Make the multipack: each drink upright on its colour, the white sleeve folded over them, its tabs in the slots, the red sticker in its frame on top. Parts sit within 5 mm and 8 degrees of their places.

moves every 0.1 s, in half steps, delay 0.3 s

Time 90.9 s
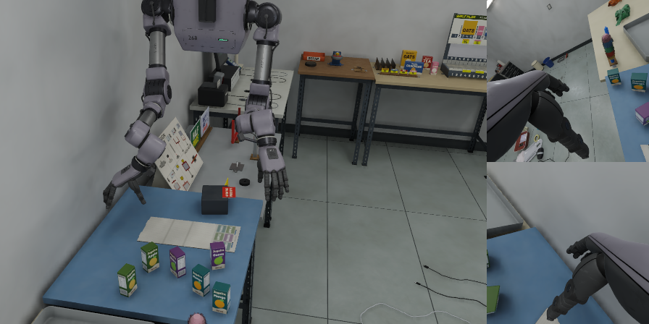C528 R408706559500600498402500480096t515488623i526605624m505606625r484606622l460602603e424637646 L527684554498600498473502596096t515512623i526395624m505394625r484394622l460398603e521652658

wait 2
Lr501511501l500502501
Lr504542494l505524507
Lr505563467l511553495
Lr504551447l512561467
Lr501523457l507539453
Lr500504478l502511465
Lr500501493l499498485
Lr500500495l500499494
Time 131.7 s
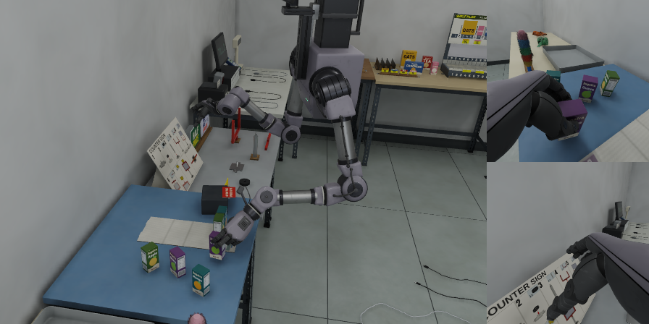C528 R451691719430571503480477595096t515488623i526605624m505606625r484606622l460602603e562702710 L488735551441577523537501593029t514476624i522432626m505432625r488459558l473461553e606695579

L492498521500558500500
L491498520500556500500
L490498521500556500500
L490498521502558499500
L490498518501558497500
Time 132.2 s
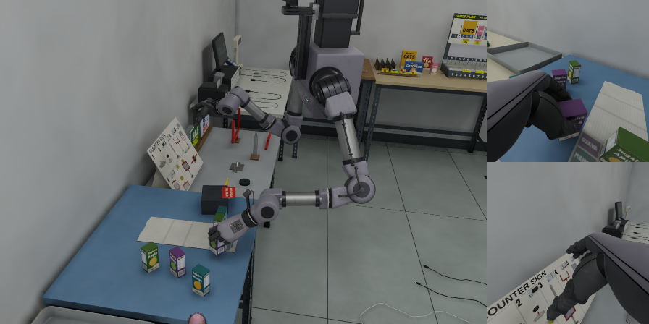C528 R451691719430571503481477595096t515488623i526605624m505606625r484606622l460602603e562702710 L487734558461577551579500561029t515476624i522432626m505432625r488457555l472460551e606687561

L489498516499556498500
L492500517500556500500
L492500517502550499500
L492504521502536499500
L493510526500516500500
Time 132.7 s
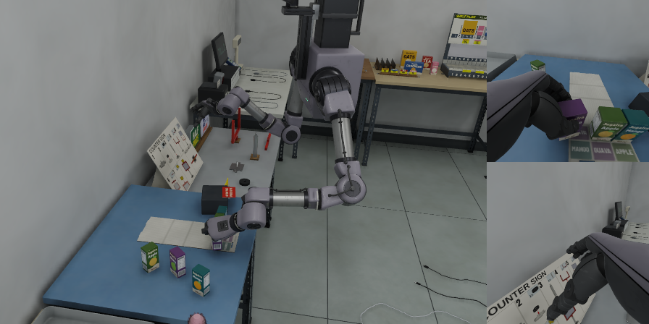C528 R451691719430571503481477595096t515488623i526605624m505606625r484606622l460602603e562702710 L486735564492577563599500513029t515476624i522432626m505432625r488457555l472460551e593682550

L497510518500506500500
hold
hold
hold
L500510507
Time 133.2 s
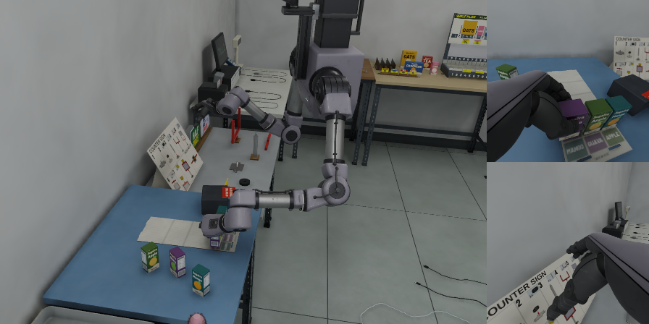C528 R451691719430571503481477595096t515488623i526605624m505606625r484606622l460602603e562702710 L485736570509577564599500486029t515476624i522432626m505432625r488457555l472460551e582685553

L501518513502498499500
L500520512
L500516507
L499508503
L500502500
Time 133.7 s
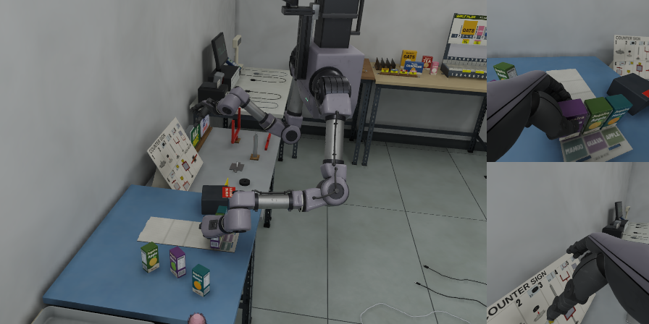C528 R450691719430571503481477595096t515488623i526605624m505606625r484606622l460602603e562702710 L485738571509576564599500487029t515476624i522432626m505432625r488457555l472460551e582686555

hold
hold
Lt501491498i500505498m500504498
L500500500t500497500i500502500m500501500
L500498500t500501500i500499500m500499500
